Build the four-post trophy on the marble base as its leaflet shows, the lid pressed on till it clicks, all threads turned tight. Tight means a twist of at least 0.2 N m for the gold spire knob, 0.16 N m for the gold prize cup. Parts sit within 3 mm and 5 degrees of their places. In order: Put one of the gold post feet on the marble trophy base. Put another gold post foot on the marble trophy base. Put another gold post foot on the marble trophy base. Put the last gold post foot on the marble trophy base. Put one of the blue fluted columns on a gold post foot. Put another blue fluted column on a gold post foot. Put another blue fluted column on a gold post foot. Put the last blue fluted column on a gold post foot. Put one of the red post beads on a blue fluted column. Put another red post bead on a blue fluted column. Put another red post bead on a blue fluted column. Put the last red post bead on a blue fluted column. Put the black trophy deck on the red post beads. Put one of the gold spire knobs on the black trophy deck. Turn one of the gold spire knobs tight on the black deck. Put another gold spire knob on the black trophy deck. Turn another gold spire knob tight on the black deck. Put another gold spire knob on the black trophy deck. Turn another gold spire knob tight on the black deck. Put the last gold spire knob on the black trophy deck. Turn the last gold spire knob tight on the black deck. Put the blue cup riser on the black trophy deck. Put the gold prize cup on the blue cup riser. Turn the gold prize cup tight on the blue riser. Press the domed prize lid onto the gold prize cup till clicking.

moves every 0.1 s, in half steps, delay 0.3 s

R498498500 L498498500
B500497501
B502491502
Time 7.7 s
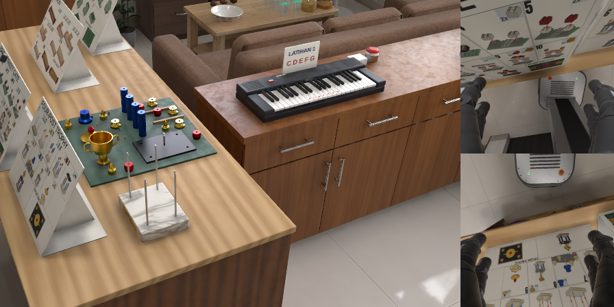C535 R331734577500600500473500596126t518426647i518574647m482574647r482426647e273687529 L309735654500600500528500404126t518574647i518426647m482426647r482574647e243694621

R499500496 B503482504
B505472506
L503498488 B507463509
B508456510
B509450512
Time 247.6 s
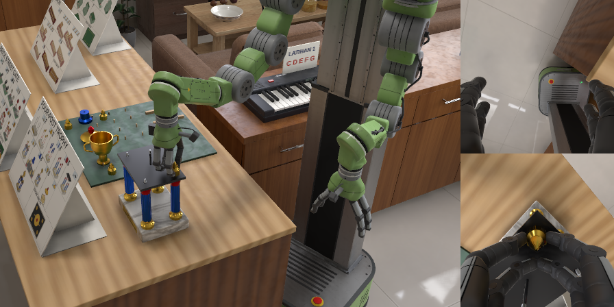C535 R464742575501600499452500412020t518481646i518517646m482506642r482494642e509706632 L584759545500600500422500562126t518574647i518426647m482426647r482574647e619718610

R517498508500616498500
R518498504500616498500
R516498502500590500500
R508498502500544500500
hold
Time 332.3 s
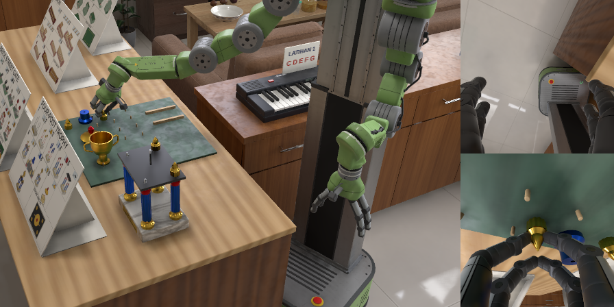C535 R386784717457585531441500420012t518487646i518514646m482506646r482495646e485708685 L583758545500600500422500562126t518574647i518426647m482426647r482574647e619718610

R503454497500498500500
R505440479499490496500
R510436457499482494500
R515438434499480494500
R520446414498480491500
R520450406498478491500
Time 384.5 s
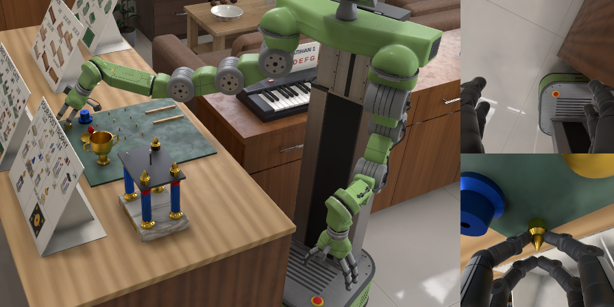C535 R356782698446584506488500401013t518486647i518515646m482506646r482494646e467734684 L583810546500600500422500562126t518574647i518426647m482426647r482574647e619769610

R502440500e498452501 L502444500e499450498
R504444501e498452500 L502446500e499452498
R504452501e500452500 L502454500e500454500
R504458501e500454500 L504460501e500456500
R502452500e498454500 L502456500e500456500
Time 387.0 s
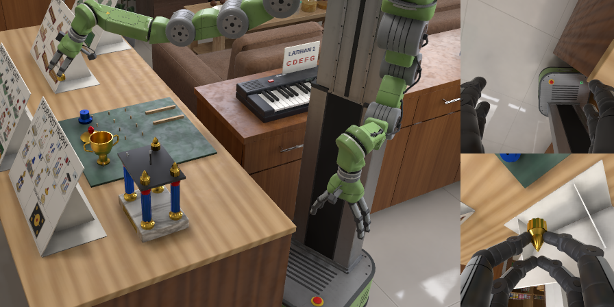C535 R356732698446584506488500401013t518487647i518515646m482506646r482494646e467684684 L583760545500600500422500562126t518574647i518426647m482426647r482574647e619719610

R533492448500492500500
R544494424500490498500i500490496m500491495r500509495
R551492411500488498500t500508496i500488495m500489494r500511494
R555494406500488498500t500509496i500486495m500487494r500513494
R555494406500488498500t500511496i500484494m500485493r500514493
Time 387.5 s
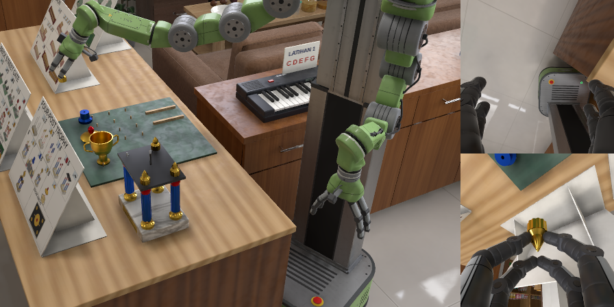C535 R360732690446584504492500400012t518487647i518515646m482506646r482494646e471693680 L583760546500600500422500562126t518574647i518426647m482426647r482574647e619719610

R554494408499488498500t500511495i500482492m500483492r500516492
R556494408499488498500t500513494i500480491m500482490r500518490
R558492409500486498500
R559492407500486498500
R561494407499488498500t500512495r500518491
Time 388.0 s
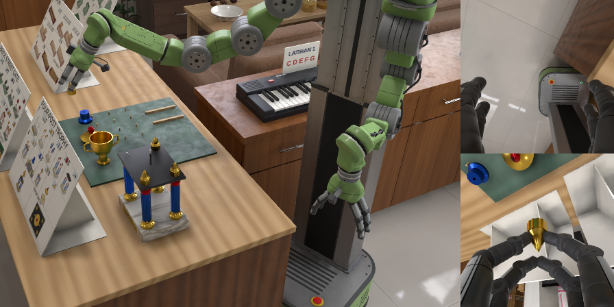C535 R375730665447585499503500400012t518487646i518515646m482505646r482494646e482704670 L583760545500600500422500562126t518574647i518426647m482426647r482574647e619719610

R562494410499488498500
R562492412500486500500
R564492412500486500500
R568494413498488500500
R567494415498488500500
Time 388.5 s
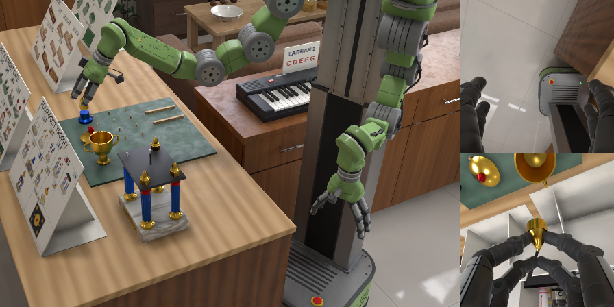C535 R390729640448585492515500401011t518488646i518515646m482505646r482494646e491710661 L583760545500600500422500562126t518574647i518426647m482426647r482574647e619719610

R567494415500486498500
R567492417500486500500
R568494419500488500500
R570494420500488500500t500510496i500482492m500485492r500515492
R572498420498486500500t500508497i500484494m500487494r500513494
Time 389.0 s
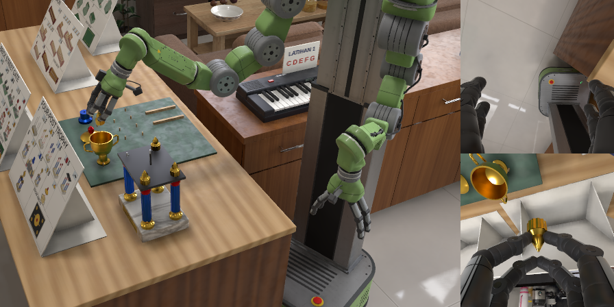C535 R408727616449585486527501404011t518488646i518515646m482505646r482494646e501714653 L583760545500600500422500562126t518574647i518426647m482426647r482574647e619719610

R567504425498486500500t500504498i500490496m500493497r500507497
R550518446500490500500
R530526468
R516518485498498500500t500506498i500491497
R505506497498498500500
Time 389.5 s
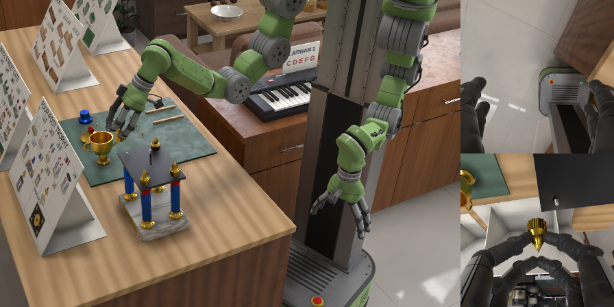C535 R426728594450584480538501408012t518487646i518515646m482505646r482494646e509716647 L584760545500600500422500562126t518574647i518426647m482426647r482574647e619719610

hold
hold
hold
hold
hold
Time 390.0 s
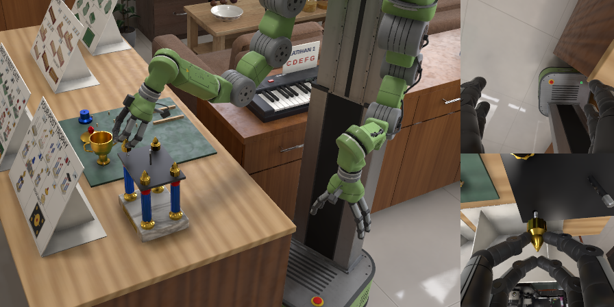C535 R429731591451584479540500408012t518486646i518515646m482506646r482494646e511717648 L584760545500600500422500562126t518574647i518426647m482426647r482574647e619719610

R500498502
hold
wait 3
R503500503
R503504503498500500500
R501504502
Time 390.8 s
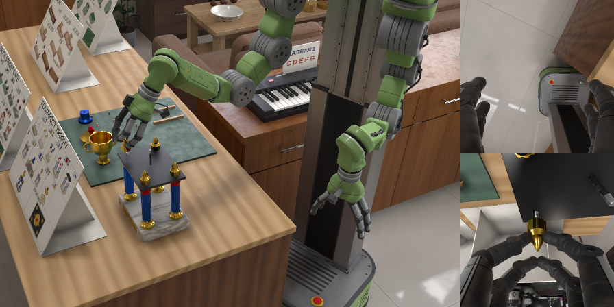C535 R429731591451584479540500408012t518486646i518515646m482506646r482494646e511717648 L584760545500600500422500562126t518574647i518426647m482426647r482574647e619719610

R501506502
R501508502
R501508502
R501508502
R502508500
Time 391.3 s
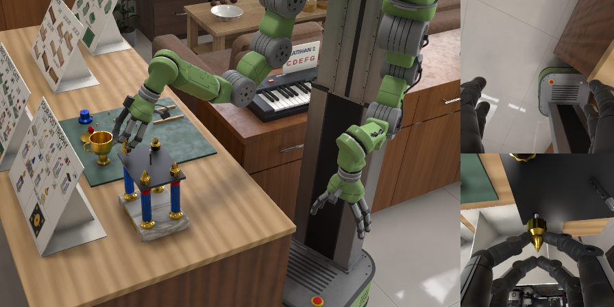C535 R429733591451584478540499408012t518486646i518515646m482506646r482494646e511718648 L584760545500600500422500562126t518574647i518426647m482426647r482574647e619719610

R502508500
R501508502
R501510502
hold
R500502500i500490496m500491496r500509496
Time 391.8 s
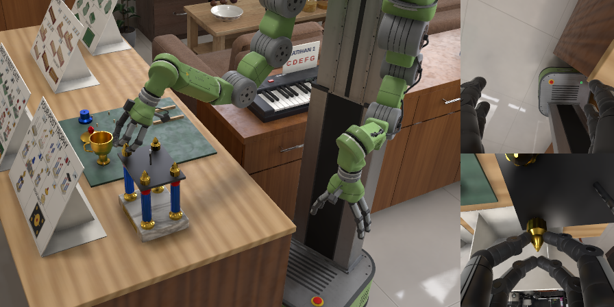C535 R429736591451584478540499408012t518486646i518515646m482506646r482494646e512719649 L584760545500600500422500562126t518574647i518426647m482426647r482574647e619719610

Rm500492496r500508496
Rt500507497i500489495m500490495r500510495
Rt500509497i500487495m500488495r500512495
Rt500504499i500493498m500494498r500506498
R500500502t500500501i500500501m500500501r500500501
R500498502t500499500i500501500m500501500r500499500
Rt500498500i500502500m500502500r500498500
Rt500498499i500502499m500502499r500498499
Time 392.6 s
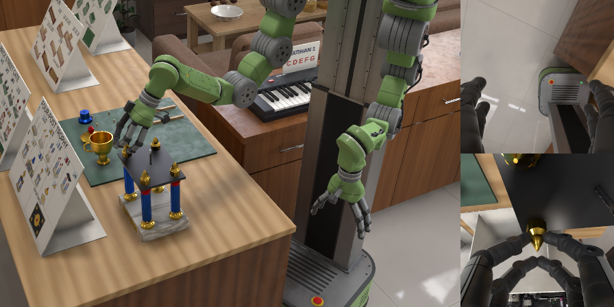C535 R429737592451584478540499408013t518486647i518515646m482506647r482493647e512719649 L584760545500600500422500562126t518574647i518426647m482426647r482574647e619719610

Rt500497500i500503500m500503500r500497500
Rt500492500i500509500m500513500r500487500
Rt500487500i500513500m500519500r500482500
R502498500507494496500t500490500i500510500m500517500r500484500
R499502496518482486500t500495500i500505500
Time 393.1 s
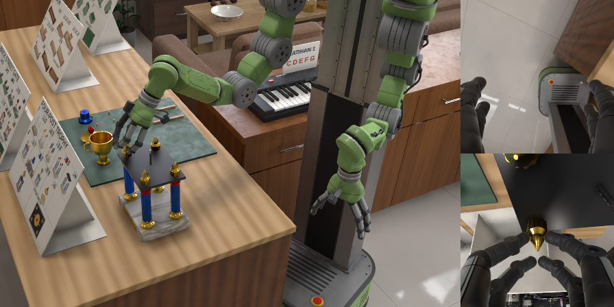C535 R429737591451584478540499408022t518481647i518519646m482511647r482488646e512719649 L583760545500600500422500562126t518574647i518426647m482426647r482574647e619719610

R496504491526470475500
R496508491532460466500i500499500r500498500
R498508491534452459500
R498508491531450456500
R502506492525444465500
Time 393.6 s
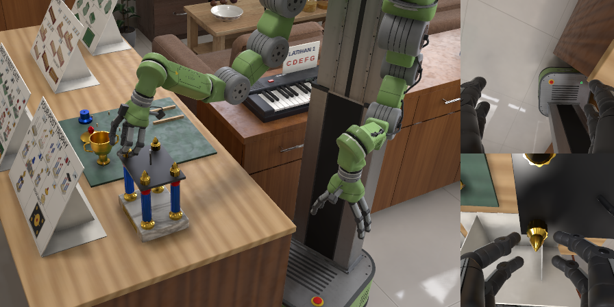C535 R428739590470594486559507420041t518472647i518529646m482528647r482473646e503710643 L584760545500600500422500562126t518574647i518426647m482426647r482574647e619719610

R507502496515436479500
R513500497507430489500
R515498497503428497500
R515498499500428500500
R514500501500428502500
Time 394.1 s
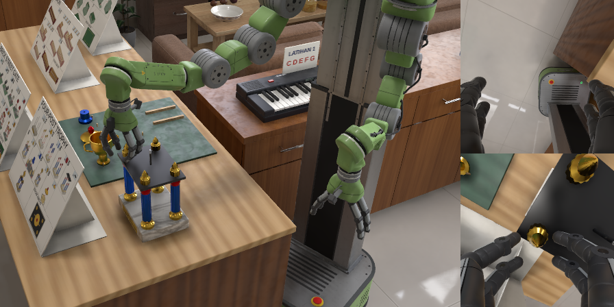C535 R430741588500600500594500465040t518472647i518528646m482528647r482472647e490693634 L583760545500600500422500562126t518574647i518426647m482426647r482574647e619719610

R512500503500426502500
R511500505500426500500
R513500505500426500500
R513500507500428500500
R512500509500428500500
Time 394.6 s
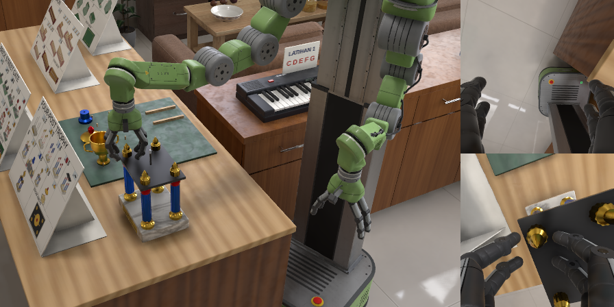C535 R433741588500600500594500534040t518472647i518528646m482528647r482472647e493692635 L584760545500600500422500562126t518574647i518426647m482426647r482574647e619719610

R510498511500426500500
R508498510500426500500
R508500510500428500500
R506500512500428500500
R503498513500428500500
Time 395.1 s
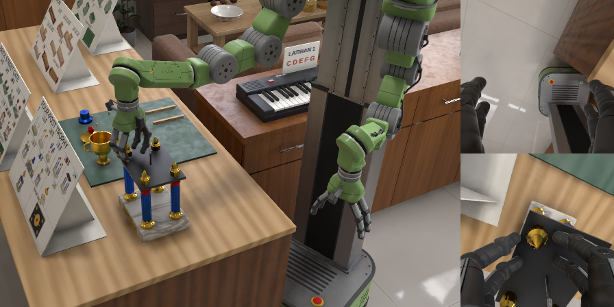C535 R435741590500600500550500587040t518472647i518528646m482528647r482472647e495691637 L584760545500600500422500562126t518574647i518426647m482426647r482574647e619719610

R503500513500428500500
R501500513500426500500
R501500513500426500500
R499498512500428500500
R495498511500428500500
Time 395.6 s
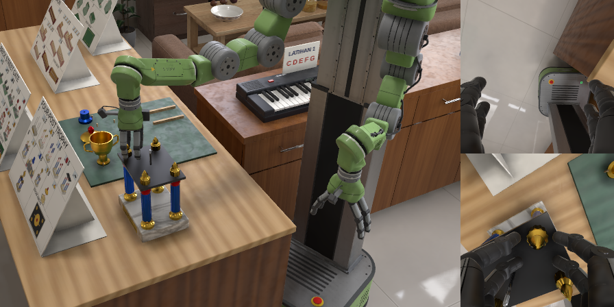C535 R436741593500600500482500598040t518472647i518528646m482528647r482472647e497689640 L584760545500600500422500562126t518574647i518426647m482426647r482574647e619719610

R495498511500428500500
R496500509500436500500
R496500507500450500500
R497498503500468500500t500506500i500495500m500494500r500505500
Rt500511500i500489500m500489500r500511500
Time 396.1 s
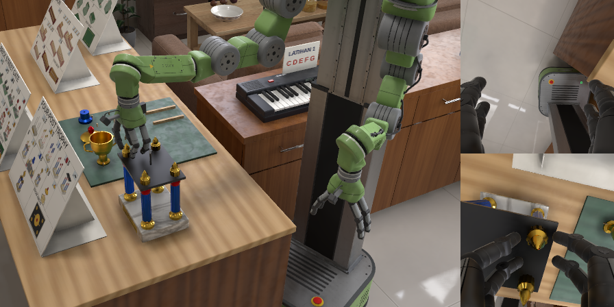C535 R435741596500600500425500566040t518472647i518528646m482528647r482472647e497686641 L584760545500600500422500562126t518574647i518426647m482426647r482574647e619719610

Rt500512500i500489500m500489500r500512500
Rt500504499i500495499m500494499r500506499
Rt500507497i500489496m500489496r500511496
Rt500512495i500482493m500484493r500516493
R501498502t500513495i500481493m500484493r500515494
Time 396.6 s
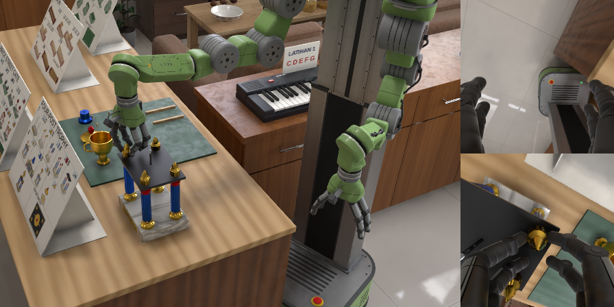C535 R434741596500600500416500555023t518481647i518520647m482518647r482483646e496685641 L584760545500600500422500562126t518574647i518426647m482426647r482574647e619719610

Rt500514495i500480493m500489496r500511496
Rt500515495
hold
Rm500493497
hold
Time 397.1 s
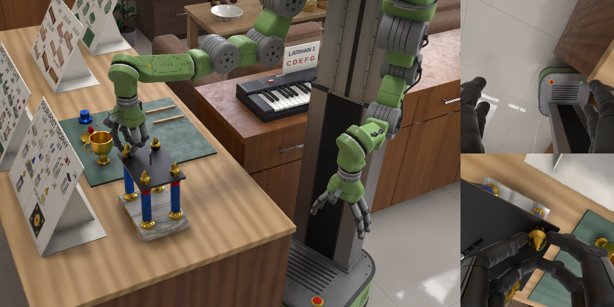C535 R434741596501600500416500555021t518482646i518519646m482506642r482494642e496685641 L584760545500600500422500562126t518574647i518426647m482426647r482574647e619719610

hold
R507500496500548500500
R512500491500598500500
R511500486500614502500
R508500483502616500500
R506500483500616500500
R502500484500616500500
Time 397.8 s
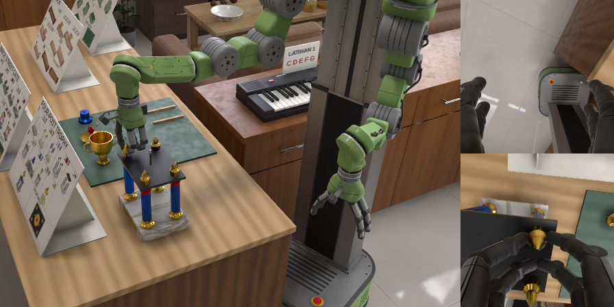C535 R436742594500600500460500592021t518482647i518519646m482506642r482494642e497689640 L584760545500600500422500562126t518574647i518426647m482426647r482574647e619719610

R497500485500616500500
R493500486500618500500
R491500488500618500500
R488500491500616500500
R487500493500616500500
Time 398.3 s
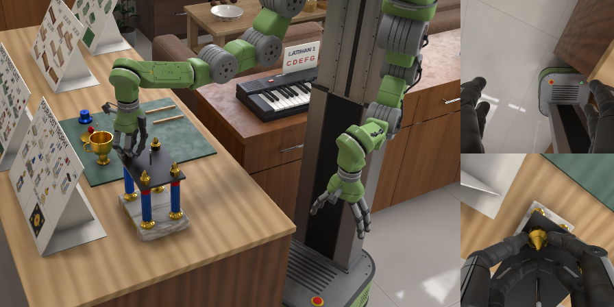C535 R435742590500600500564500576021t518483646i518519646m482506642r482494642e495692637 L583760545500600500422500562126t518574647i518426647m482426647r482574647e619719610

R486500497500616502500
R485498501498616501500
R486498505498616500500
R486500507500616500500
R489498512500616500500
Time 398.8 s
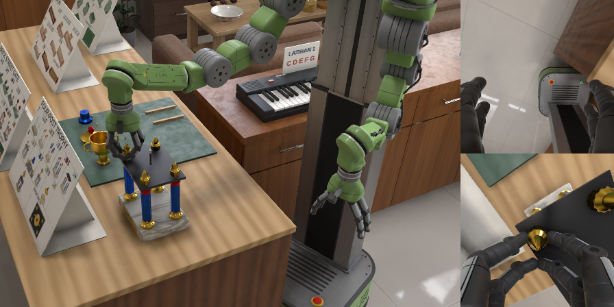C535 R430742588500600500597500477021t518482647i518519646m482506642r482494642e490694634 L583760546500600500422500562126t518574647i518426647m482426647r482574647e619719610

R492498515500616502500
R494498515500616502500
R498498516500616500500
R502498517500618500500
R506498518500618500500
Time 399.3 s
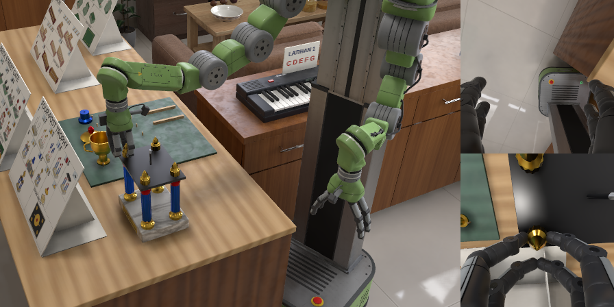C535 R427742592500600500523500403021t518482647i518518646m482506642r482494642e488696635 L584760545500600500422500562126t518574647i518426647m482426647r482574647e619719610

R509498516500616502500
R513498513500616502500
R516498512500616500500t500514495i500482493m500494498r500506498
R517498508500616500500
R518498504500616500500
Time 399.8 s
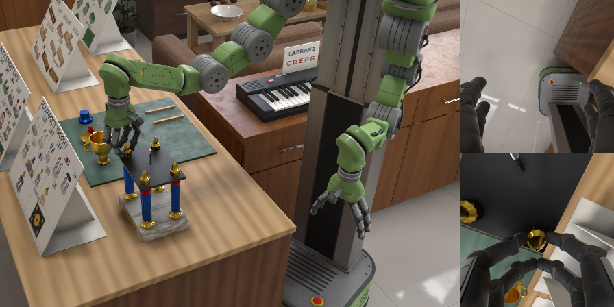C535 R429742596500600500423500436020t518482647i518518646m482506642r482494642e490701638 L584760545500600500422500562126t518574647i518426647m482426647r482574647e619719610

R520498501500616500500t500513494m500495497r500505497
R519498498500608500500t500512495i500484494m500496498r500504498
R511498498500568500500r500503498
Rt500513495i500482492m500494497r500505497
Rt501514495i500480492m500493497r500507497
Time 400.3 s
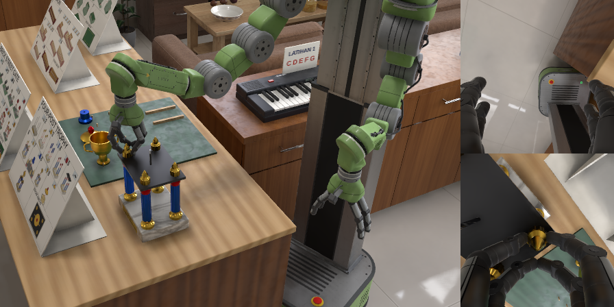C535 R433742596500600500407500538021t518482646i518518646m482506643r482494642e492706639 L584760545500600500422500562126t518574647i518426647m482426647r482574647e619719610

R502498500500500500500
hold
hold
Rt500511496i500485495m500495498r500505498
Rt500504499i500495498m500498499r500502499
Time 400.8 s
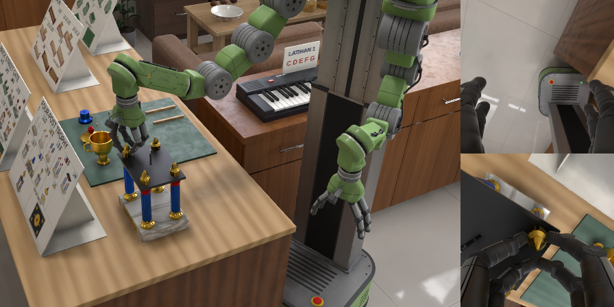C535 R434742596500600500412500548021t519482647i518518646m482506642r482494642e492706638 L584760545500600500422500562126t518574647i518426647m482426647r482574647e619719610

Rt500499500i500501500m500501500r500499500
Rt500499500i500501500m500501500r500499500
Rt500498500i500501500m500502500r500498500
Rt500498500i500502500m500502500r500498500
Rt500495500i500505500m500508501r500492501
Rm500512503r500489503
Rt500498500i500502500m500512503r500488503
Rm500509503
R501498502500492500500m500506501r500494501
R495498505500450500500
